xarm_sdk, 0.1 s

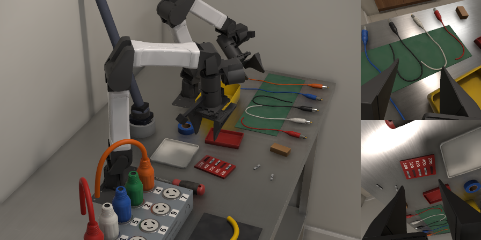R 289 -150 148, 3 17 -99, -98 18 0, 60. L 291 350 113, 71 -39 -59, -53 -85 -8, 75. Camera 787 -1552 1111, -32 79 -52, 92 39 1
right.set_servo_cartesian([288.6, -150.1, 148.3, 179.7, 9.8, -100.5])
right.set_gripper_position(682)
left.set_servo_cartesian([290.6, 349.9, 113.3, -172.4, -53.2, -38.1])
left.set_gripper_position(850)

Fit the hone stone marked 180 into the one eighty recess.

right.set_servo_cartesian([285.3, -153.0, 151.5, 179.7, 9.8, -100.6])
